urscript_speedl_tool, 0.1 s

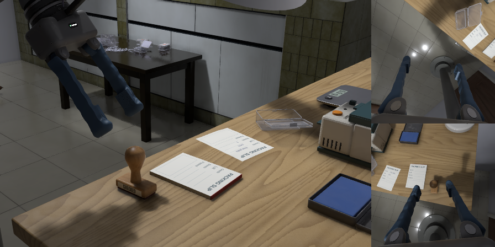R -100 238 608, 55 80 -24, -40 0 -92, 73. L 83 101 1040, 0 100 0, -30 0 -95, 124. Camera 362, 1 38 92, 100 -1 0

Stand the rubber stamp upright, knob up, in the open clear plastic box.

speedl(in_tool([-0.019, 0.000, 0.074, -0.02, 0.00, 0.04]), a=5) # right
rq_move(106) # right
speedl(in_tool([0.000, 0.000, 0.000, 0.00, 0.00, 0.00]), a=5) # left
rq_move(0) # left
